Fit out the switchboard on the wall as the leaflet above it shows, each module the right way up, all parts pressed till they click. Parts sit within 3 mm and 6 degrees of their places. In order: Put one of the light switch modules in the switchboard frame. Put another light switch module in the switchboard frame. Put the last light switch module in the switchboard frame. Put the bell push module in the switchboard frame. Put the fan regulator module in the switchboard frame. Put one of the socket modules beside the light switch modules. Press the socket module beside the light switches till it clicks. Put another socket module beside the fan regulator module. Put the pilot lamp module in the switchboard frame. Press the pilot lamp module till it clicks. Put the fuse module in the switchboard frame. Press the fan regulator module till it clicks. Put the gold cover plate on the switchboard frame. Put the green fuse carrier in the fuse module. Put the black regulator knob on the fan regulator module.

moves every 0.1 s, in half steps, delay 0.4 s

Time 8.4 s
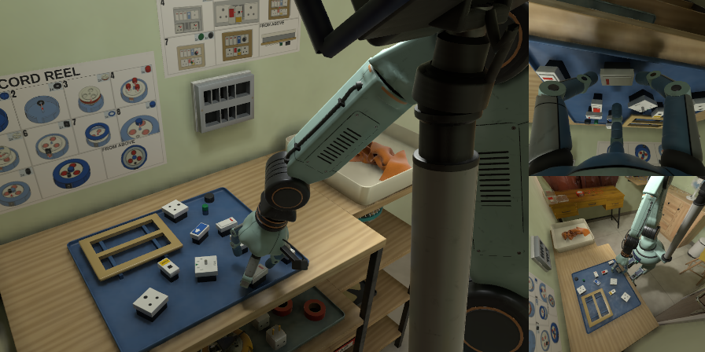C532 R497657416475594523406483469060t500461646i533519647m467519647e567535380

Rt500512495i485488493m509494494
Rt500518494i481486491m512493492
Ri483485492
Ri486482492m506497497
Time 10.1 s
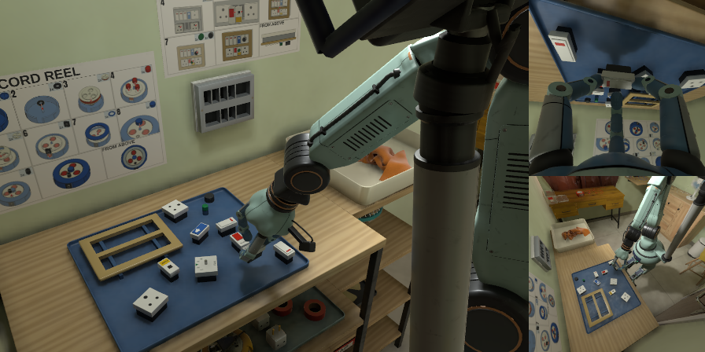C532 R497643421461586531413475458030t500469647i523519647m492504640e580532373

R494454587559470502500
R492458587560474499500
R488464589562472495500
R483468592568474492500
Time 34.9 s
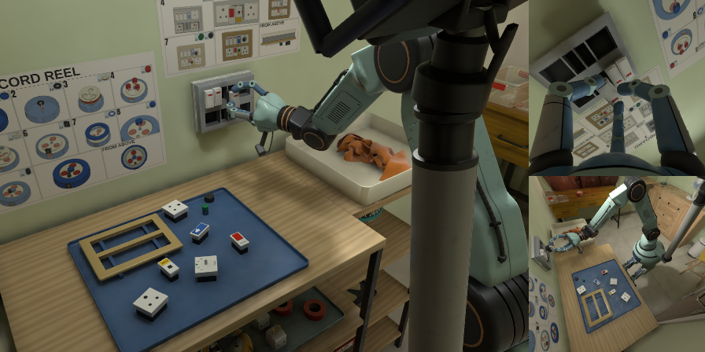C532 R484607507419500559470414460031t500470647i508504639m474518647e559549410

hold
hold
hold
hold
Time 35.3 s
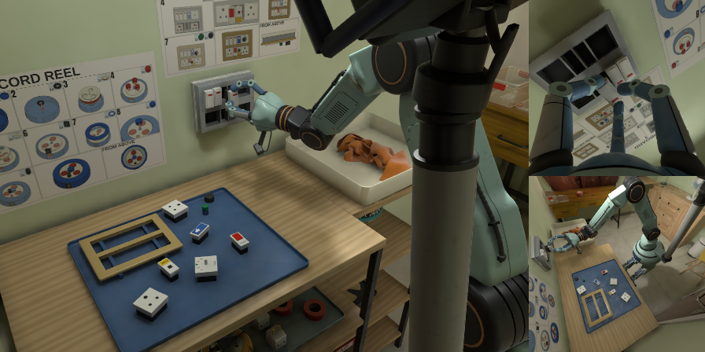C532 R483607508419500559470414459031t500470647i508504639m474518647e559550412

hold
R498502504498496504500
R497502507497494507500
R495502510
R491500512
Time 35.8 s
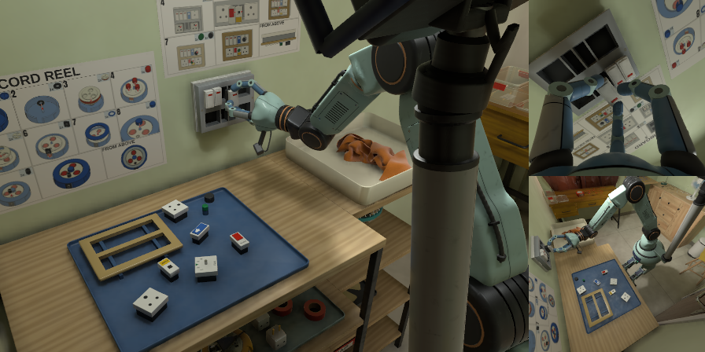C532 R483607508419500559471414459031t500470647i508504639m473518647e559550412

R488498514
R489500516
R489502513
R492500510
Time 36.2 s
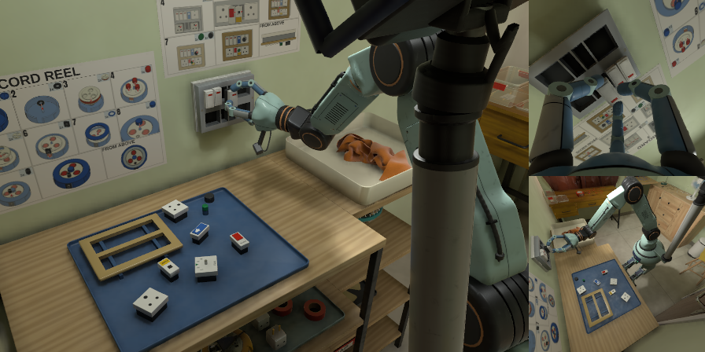C532 R482608509418498557474412460032t500470647i508504639m473518647e558552414

R494498509
R494500509
R495500508
hold
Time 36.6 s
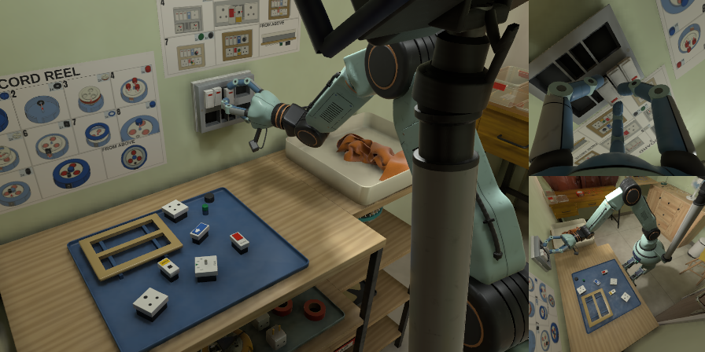C532 R480608512418498557474412460032t500470647i508504639m473518647e557554416

hold
hold
R496500505
R494500509
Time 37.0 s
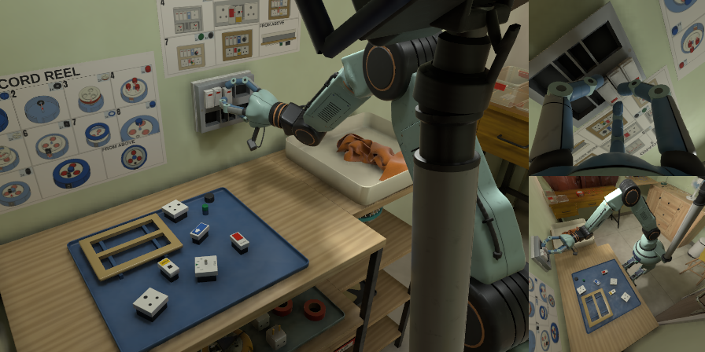C532 R478607514418498557474412460031t500470647i508504639m473518647e557554416

R493500511
R489500513
R488500514
R485500518
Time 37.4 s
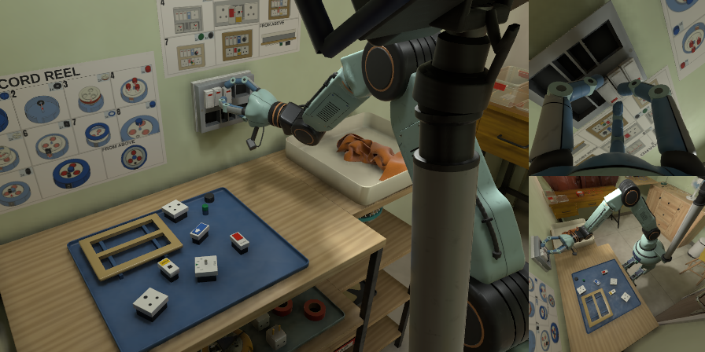C532 R478607514418498557474412460031t500470647i508504639m473518647e556555417

R485498518m518486493
hold
R488498512
hold
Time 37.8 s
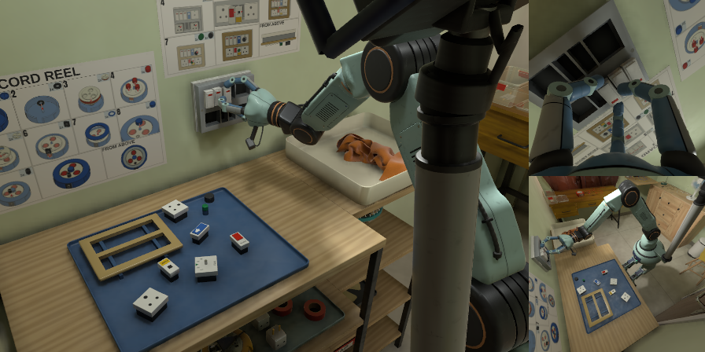C532 R478608515418498557474412460031t500471646i508504639m474518646e556556418

hold
hold
hold
R494498506t500507498m508491497
R497498502t500499500m501500500
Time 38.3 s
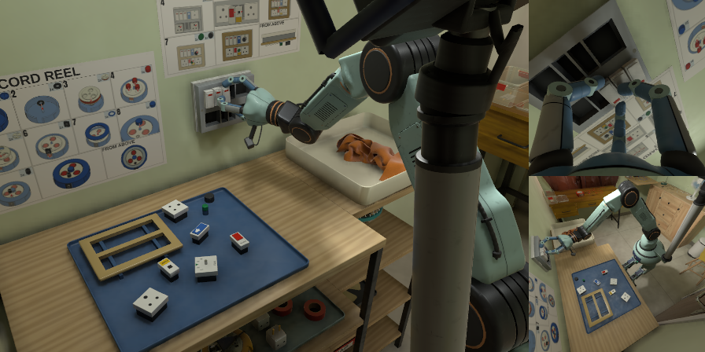C532 R477608516418499557474412461030t500472645i508505639m476521646e556556418

R497498499t500498500i502501500m498501500
R499498498t500496500i504502500m497502500
Rt500491501i516509504m491502500
R502498499t500489501i519511506m491500501
R504500495t500488501i518511505m495497500
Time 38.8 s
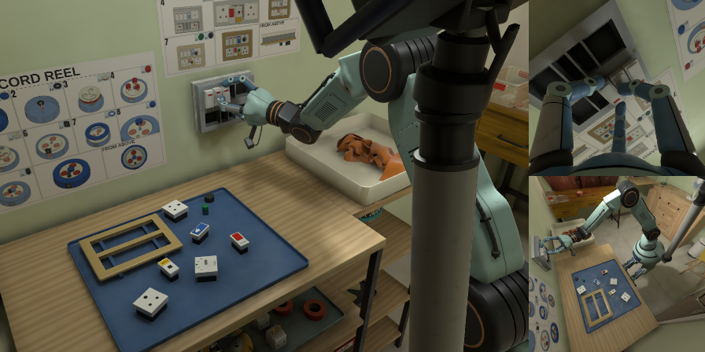C532 R477608516418499557474412461032t500471645i508505639m475522646e556556418

R506500491t500490501i512507503m498497500
R511500484t500499501i507504502
R518500475t500504500m500499500
R521502462498500497500t500505500i502501501m500499500
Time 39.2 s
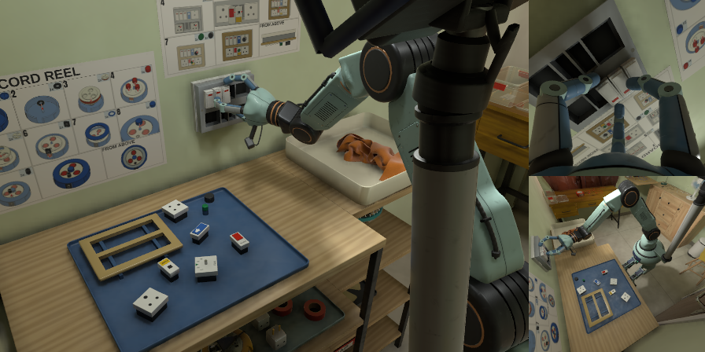C532 R477607515418498557474412460054t500461646i524513644m467523647e556556418

R521504445494502490500
R514512419492506475500i501501500
R502520396493510457500
R487528389496508447500
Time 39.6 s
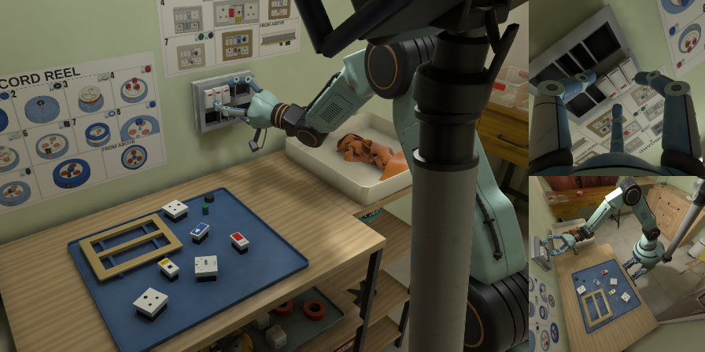C532 R480608511418499557474412460063t500459647i533519646m466520646e557553415

R477534392497502437500
R472538407494496436500
R469540418492492437500
R457552414486480434500
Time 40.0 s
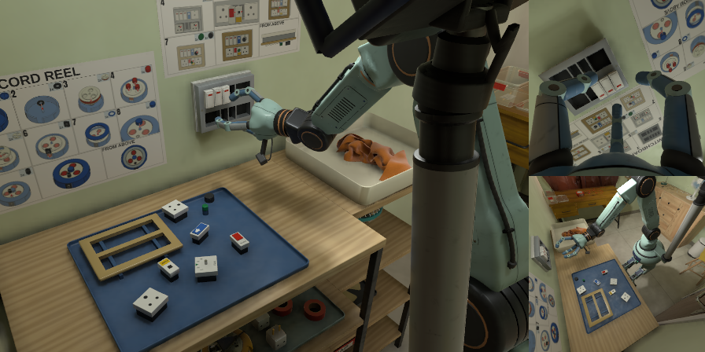C532 R483612492423520561452419466062t500461647i534519647m466520646e561543401

R448564405477468430500
R447582408470462431500
R442600409463456436500
R451596431464462452500
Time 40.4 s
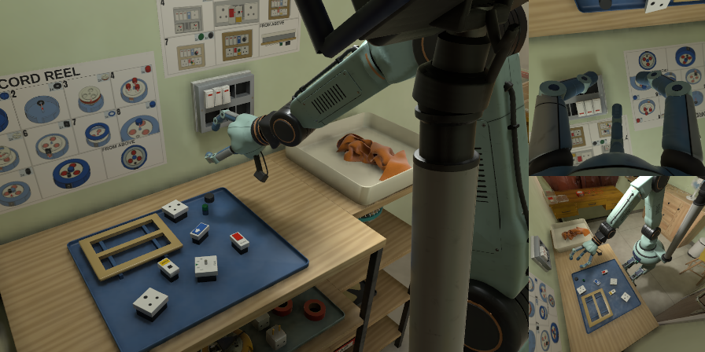C532 R477621472439555557421448466062t500461647i534520646m466520646e565537387

R471584464474476469500
R490558487485490483500
R498524497
hold
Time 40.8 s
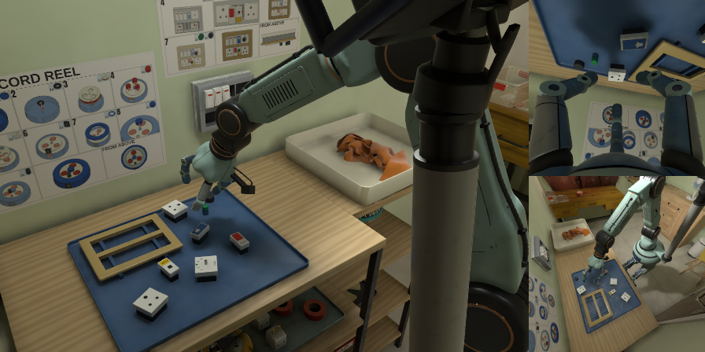C532 R466641451463589526416480449062t500461647i534520646m466520646e554542391

hold
hold
R498510501501498502500
R499520498
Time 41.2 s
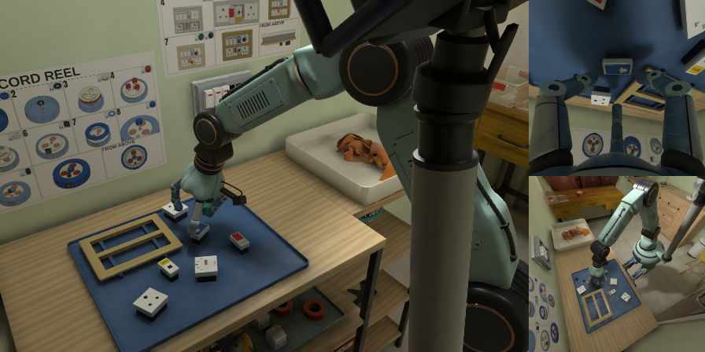C532 R464651448471595515418484445062t500461647i534520646m466520646e544548397

R499524498
R498520501502500499500
R500516500
R500510500
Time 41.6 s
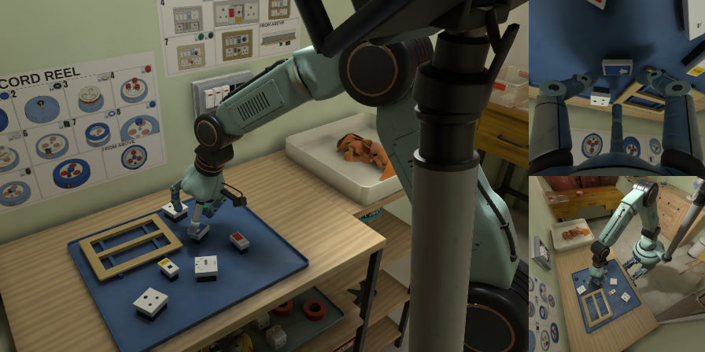C532 R464652448470594515419483444062t500461647i534520646m466520646e544549397

R500506500
hold
hold
hold
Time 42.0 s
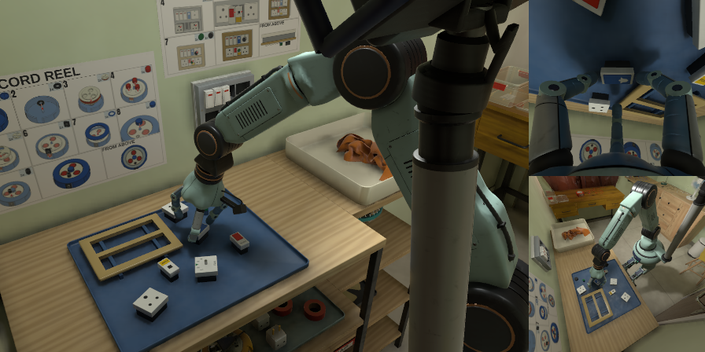C532 R464656448471594516418484444062t500461647i534520646m466520646e542550398

hold
Rt500512500i490494500m510494500
hold
Rt500513500i490494500m510494500
Rt500499499i501500499m510494500
Rt500503499i497496499m503498500
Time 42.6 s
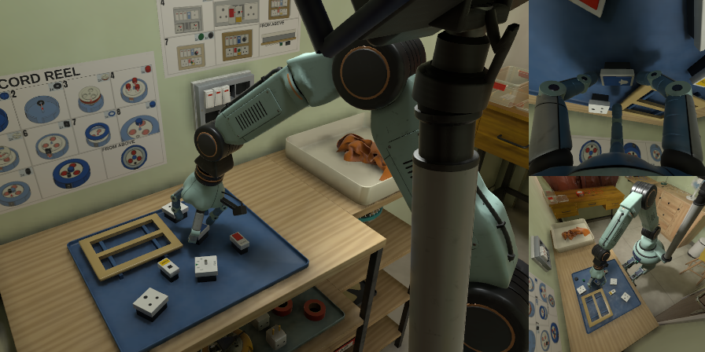C532 R464657448471594516418484444062t500461647i534520646m467520646e542550398

Rt500509497i490491496m505497497
Rt500515495i483488494m509494494
Rt500518494i480486492m513492493
Rt500516494i482484491m510494495
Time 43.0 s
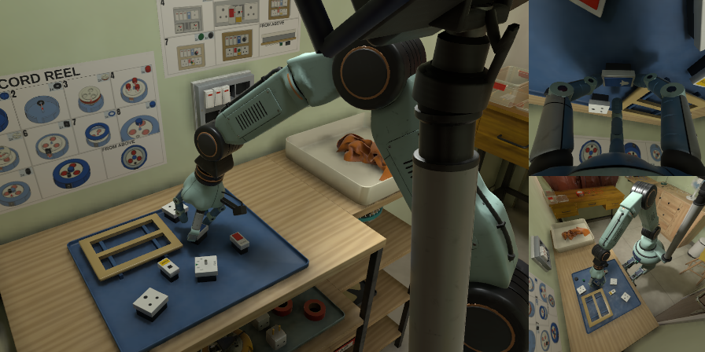C532 R464657448471594516418484444044t500468647i529519647m479512647e542550398

Ri485482492m505498498
Ri487479492
Ri488479492
hold
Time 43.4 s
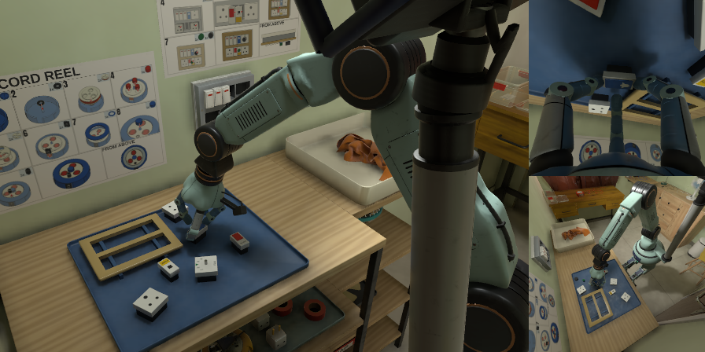C532 R464657448471594516418484444032t500472646i523522647m489506641e542550398

R504482502500504504500i489478492m499500500
R510450508504510511500
R525422522507528526500
R543408540505552544500
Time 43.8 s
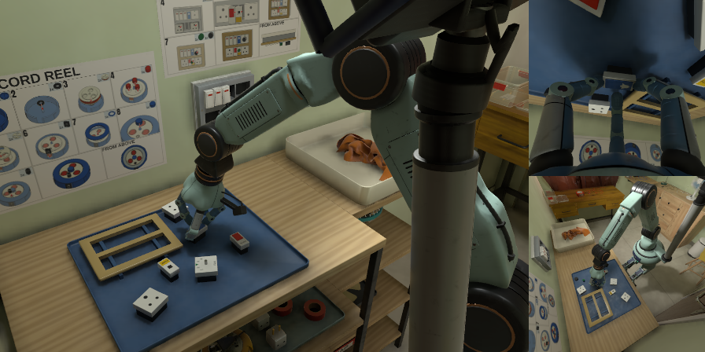C532 R464657448471594516418484444030t500471647i523522646m492505640e542550398

R554412554502568553500
R556426557499572557500i488478492
R551440558499570557500
R550448559497568558500
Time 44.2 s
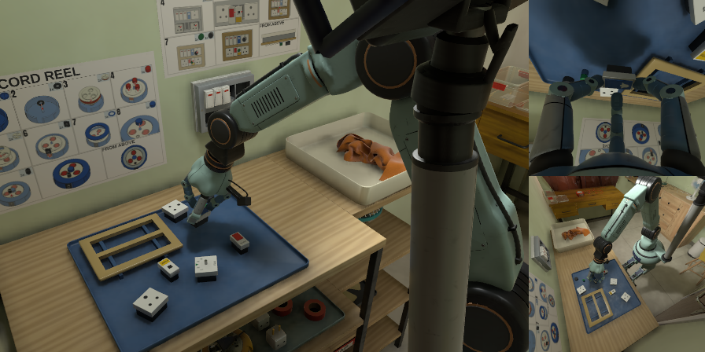C532 R467645452460589524414473457031t500471647i524520646m491505640e549545395

R548456560497564558500
R545462559498558559500
R543464560499556561500i489478492
R541464564501554563500
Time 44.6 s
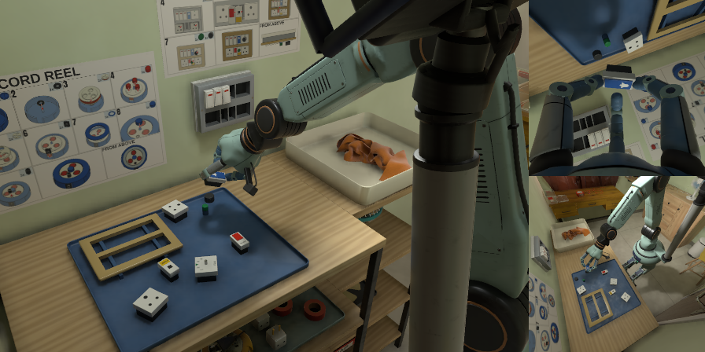C532 R478628465445568549423436503031t500471647i524520646m491505640e564537386

R539466572504552565500
R536468579509548565500
R528470593511546565500
R515470610515542568500
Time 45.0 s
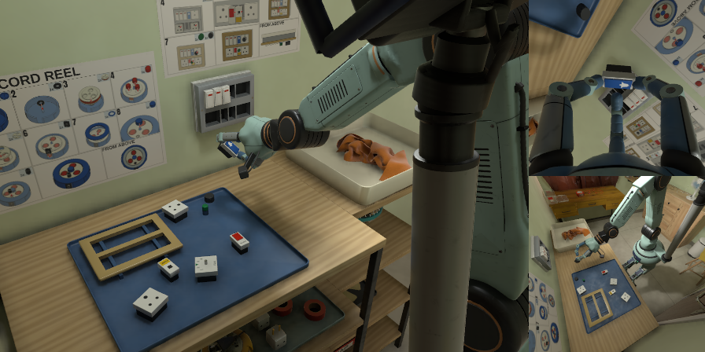C532 R488619478446544572467410530031t500470647i525519646m491505640e567536385

R499480603516532553500
R486490578514518531500
R481496549509508515500
R484500524
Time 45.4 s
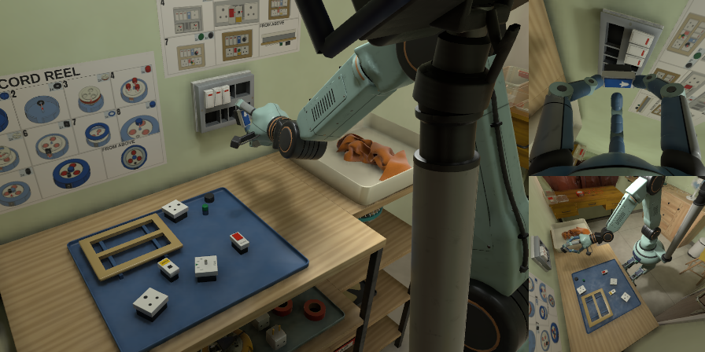C532 R495610498460515590526407527032t500470647i526518646m491505640e561539392

R490502511
R494502506
R496500505
R497500502
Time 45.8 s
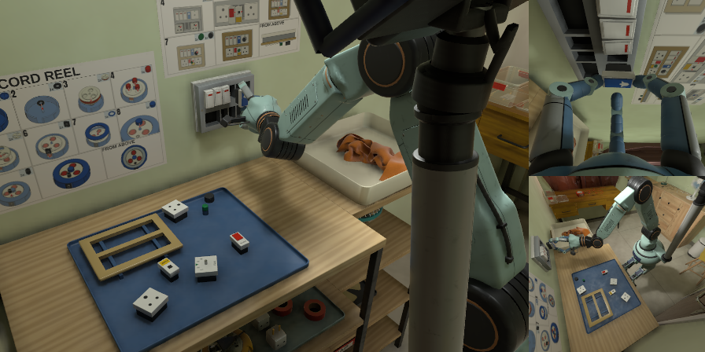C532 R493607513470500595548414515032t500470647i527518646m491505640e552548404

hold
hold
hold
hold
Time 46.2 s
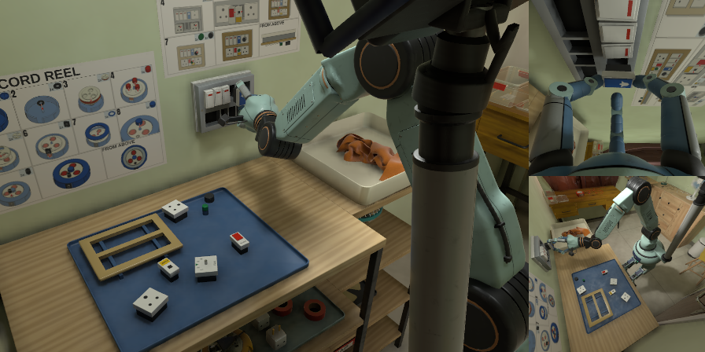C532 R492607515470500595548413515032t500470647i527518646m491505640e551549405

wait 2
R499500503501498497500
R497502507502498496500
R495502510502498496500
R491500512
R490498515
R490500515
R491502512
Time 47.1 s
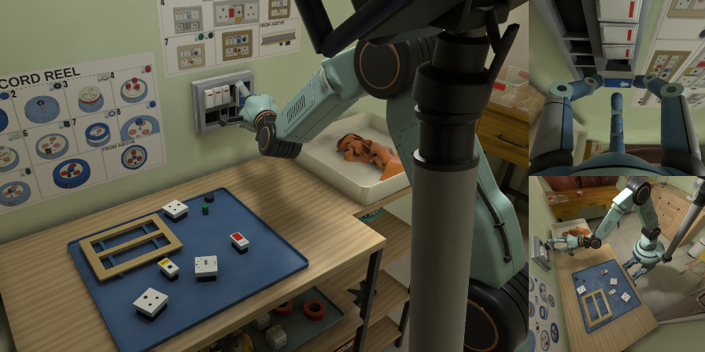C532 R492608515469500595546413515032t500470647i527518646m491505640e551550406

R492500510
R492500507
R494500509
hold
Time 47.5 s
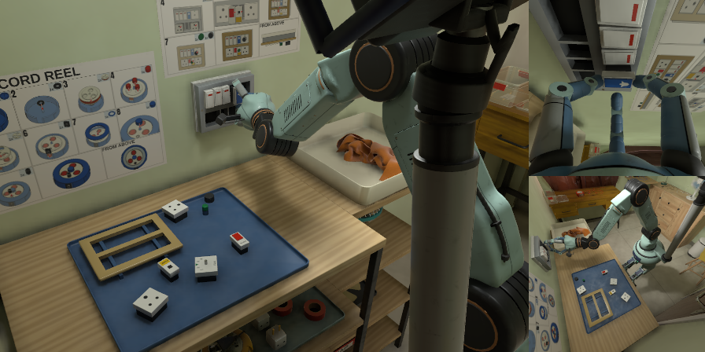C532 R490608518468500595545412515032t500470647i527518646m491505640e550551408

hold
hold
R496500505
R492500510
